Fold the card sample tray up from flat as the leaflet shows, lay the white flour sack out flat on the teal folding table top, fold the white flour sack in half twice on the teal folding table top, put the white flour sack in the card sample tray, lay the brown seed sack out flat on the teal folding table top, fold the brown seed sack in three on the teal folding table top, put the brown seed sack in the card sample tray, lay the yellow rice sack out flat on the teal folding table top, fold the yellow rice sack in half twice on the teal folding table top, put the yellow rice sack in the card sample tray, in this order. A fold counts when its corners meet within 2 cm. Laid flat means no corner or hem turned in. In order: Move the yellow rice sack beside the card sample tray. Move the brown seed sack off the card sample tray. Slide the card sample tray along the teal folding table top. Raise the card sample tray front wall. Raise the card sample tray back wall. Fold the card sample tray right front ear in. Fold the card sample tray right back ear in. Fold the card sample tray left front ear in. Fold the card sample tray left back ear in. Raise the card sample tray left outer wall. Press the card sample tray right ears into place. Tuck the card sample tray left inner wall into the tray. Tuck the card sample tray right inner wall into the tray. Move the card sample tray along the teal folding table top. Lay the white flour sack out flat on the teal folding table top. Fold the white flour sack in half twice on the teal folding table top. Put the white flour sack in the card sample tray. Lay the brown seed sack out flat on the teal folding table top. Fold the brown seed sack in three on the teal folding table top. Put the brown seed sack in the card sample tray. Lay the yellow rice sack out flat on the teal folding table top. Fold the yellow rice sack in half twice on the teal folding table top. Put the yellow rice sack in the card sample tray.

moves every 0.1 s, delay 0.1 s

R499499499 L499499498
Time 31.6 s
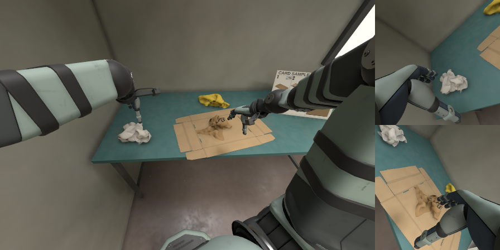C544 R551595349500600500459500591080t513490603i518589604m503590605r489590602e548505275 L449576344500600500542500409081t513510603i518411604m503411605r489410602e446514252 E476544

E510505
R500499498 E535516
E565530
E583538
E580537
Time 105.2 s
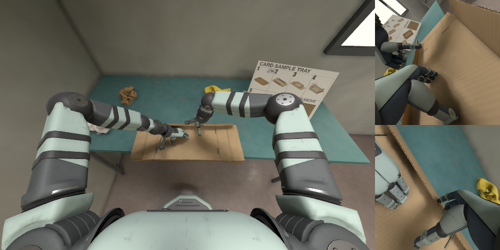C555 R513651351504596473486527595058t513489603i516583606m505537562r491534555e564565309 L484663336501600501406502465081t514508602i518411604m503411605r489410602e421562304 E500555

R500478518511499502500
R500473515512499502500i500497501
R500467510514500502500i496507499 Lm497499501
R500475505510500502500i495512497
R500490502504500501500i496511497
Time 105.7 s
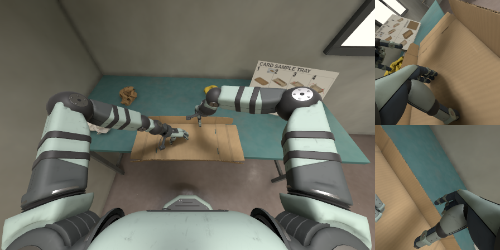C555 R513637360501600496485504599055t513490603i517577607m505537562r491534555e569558307 L484663336501600501406502465081t513507603i518411604m503410605r489410602e421562304 E500555

R500499501i498507498
hold
hold
hold
R501501500
hold
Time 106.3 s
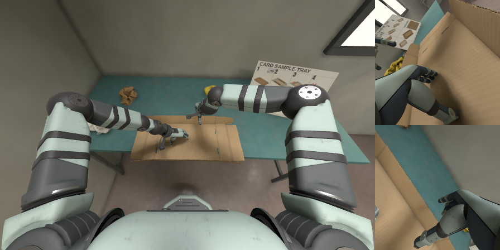C555 R513634360500600500485500599060t513490603i513587604m505537562r491534555e570557307 L484663336501600501407502464081t513507603i518411604m503410605r489410602e421562305 E500555

R501501501
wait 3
Lm498500501
hold
L496514500 B499500500
R500500500 L496514503 B495501499
L496514506 B492502499
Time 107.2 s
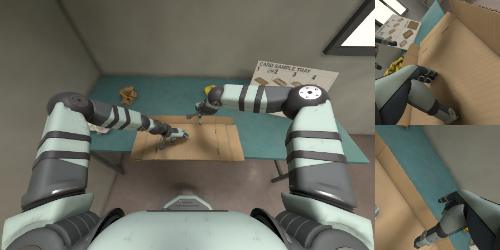C555 R513635360500600500485500599060t513490603i513587604m505537562r491534555e570557307 L484663336501600501407502465081t514508602i518411604m504411605r489410602e421562305 E500555

L496514507t502499500 B490502498
L496514507 B490502498
L496514506m497499501 B492501499
B495501500
L497514500
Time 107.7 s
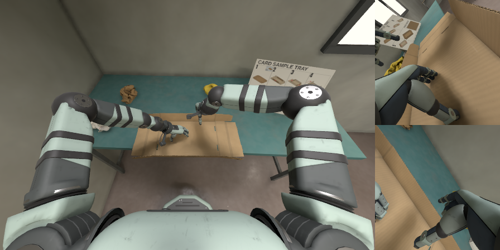C555 R513634361500600500485500599060t513490603i513587604m505537562r491534555e570557307 L484663341501600501407502464081t514507602i518411604m503410605r489410602e423563306 E500555

Lm497500501
hold
hold
Lm497500501
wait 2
L500500500500500500500
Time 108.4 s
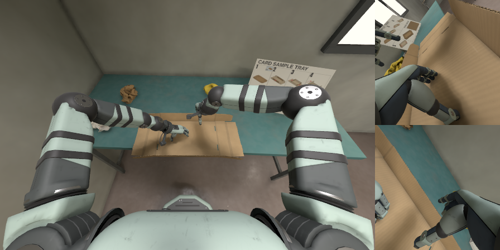C555 R513634361500600500485500599060t513490603i513587604m505537562r491534555e570557307 L484663341502600501407502464081t514507602i518411604m503410605r489410602e423563305 E500555

hold
L501501501t499501501m499501501
L499502498t497502501m501501500
L498505497499499501500m502500499
L497507497t496502499m502500499
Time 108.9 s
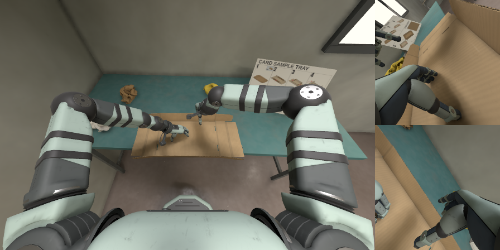C555 R513634360500600500485500599060t513490603i513587604m505537562r491534555e570556306 L484663341502600501407502465081t515508604i518411604m501410606r489410602e423562304 E500555

L496509497499499501500t497501499
L495511497499499501500m502500500
L495512497499499501500t497499500
L495513496t498498501m502501501
L495513496499500501500t498497501
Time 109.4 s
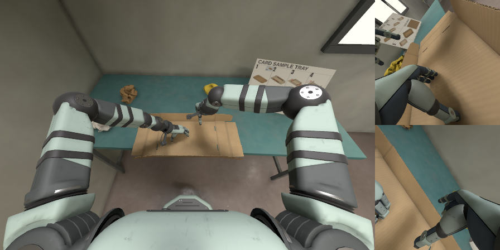C555 R513634360500600500485500599060t513490603i513587604m505537562r491534555e570557306 L484663341501600501407501463081t514509603i518411604m503409604r489410602e423563305 E500555

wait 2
Lt498496500
Lm501502501
Lm501503502
Lt497498500
hold
Lm501505502
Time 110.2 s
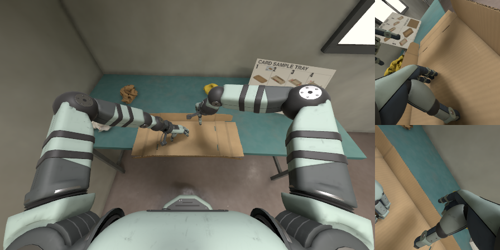C555 R513635360500600500485500599060t513490603i513587604m505537562r491534555e570557307 L484663341501600501407501462081t514508603i518411604m503408605r489410602e423563305 E500555

Lt497497501
hold
Lm501505502
Lt497497500
hold
Lm501505502
hold
Lt497497501
Lm501506502
Lm501506502
Lm501506502
Lt497497500
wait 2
Lt496497500
Lm501507502
hold
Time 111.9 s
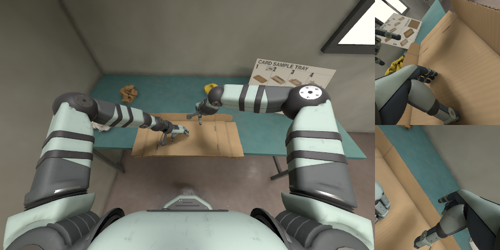C555 R513634360500600500485500599060t513490603i513587604m505537562r491534555e570557307 L484663341501600501407502462081t513509603i518411604m503409605r489410602e423563305 E500555

hold
hold
hold
Lm501508501
hold
hold
Lm502508502
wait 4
Rt500499500i500503499m500500501 Lm502509502
Rt500493497i501510496m499504512r500500506
Rt498486492i503516491m498526531r499509528
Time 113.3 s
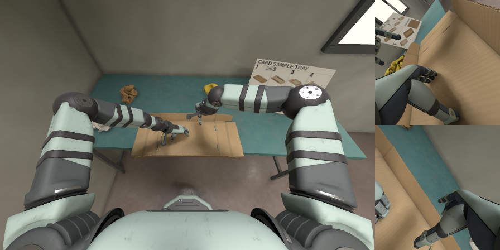C555 R513634360500600500485500599060t513489603i513588604m505537562r491534555e570557306 L484663341501600501407502462081t513509602i518411604m503410605r489410602e423563305 E500555

Rt499483489i504521487m498551532r498544541
Rt498486489i504514489m499562516r498568528
Rm500551498r499566504 Lm501509503
Ri501504494 Lm501510503
Ri500501498m500511495r500515492
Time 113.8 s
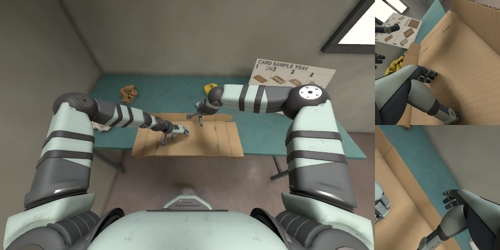C555 R513635360500600500485500599080t511470591i517609592m503600596r489596596e570557306 L484663341501600501407502462081t513509603i518411604m503410605r489410602e423563305 E500555

Rt501500499
hold
Rt502500499 Lt495497500
hold
hold
R512504484
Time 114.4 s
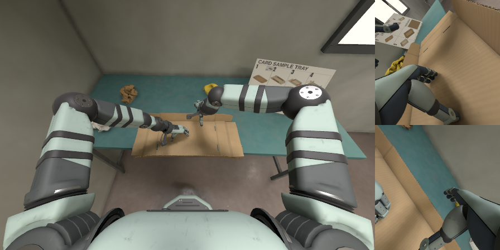C555 R513634360500600500485500599080t512469589i517610590m503611591r489611588e570557307 L484663341502600501407502462081t513509602i518411604m503410605r489410602e423563305 E500555

R525507468501499500500 Lm502510502
R530507462
R530507462501498500500
R529508462501498500500e537506481
R529508463
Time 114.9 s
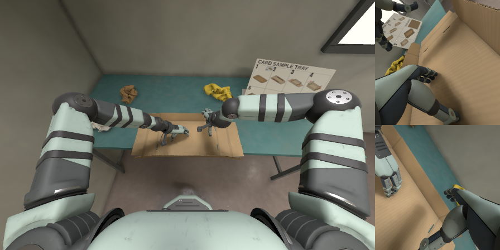C555 R525638345500600502483498599080t513469588i517610590m503611591r489611588e584556301 L484663342502600502408502462081t513509602i518411604m503410605r489410602e423563305 E500555

R529508463501499500500 Lm502511501
R528508463
R528507463501499501500
R527508465501498501500
R522513471 L494513496
